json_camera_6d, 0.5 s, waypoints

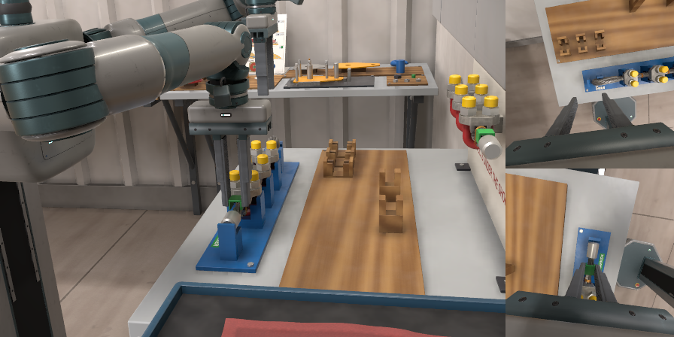R -28 50 985, 6 94 32, -98 -1 21, 22. L 31 -188 1330, 6 94 32, -21 33 -92, 60. Camera 447, -6 -94 -33
{"right": {"position": [-0.028, 0.050, 0.985], "rotation": [-0.204, 0.329, -0.922, -0.977, -0.009, 0.213], "gripper": 0.022}, "left": {"position": [0.031, -0.188, 1.330], "rotation": [0.976, 0.009, -0.217, -0.208, 0.328, -0.921], "gripper": 0.060}}

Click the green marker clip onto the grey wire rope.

{"right": {"position": [-0.028, 0.065, 0.989], "rotation": [-0.204, 0.328, -0.922, -0.977, -0.008, 0.213], "gripper": 0.000}, "left": {"position": [0.031, -0.188, 1.331], "rotation": [0.976, 0.009, -0.217, -0.208, 0.329, -0.921], "gripper": 0.060}}
